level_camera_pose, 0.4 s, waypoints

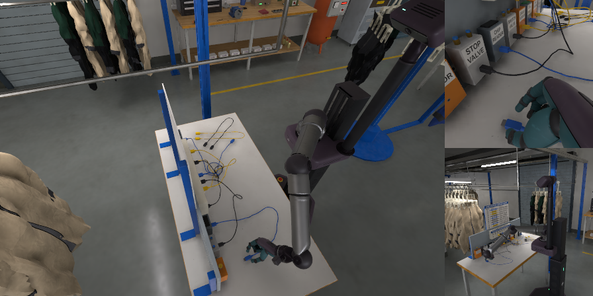R 143 1042 255, -56 79 -25, -41 0 91, 17, tips 15 24 124, 15 69 125, 6 44 74, -9 40 66, -21 39 60. Base. Camera 1087, 1 76 65, 100 -1 0
R536761314444579475459500591017t500500500i500500500m500500500r500500500l500500500 B500500500

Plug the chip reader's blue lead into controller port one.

R535768314444579475459500591017r500500499
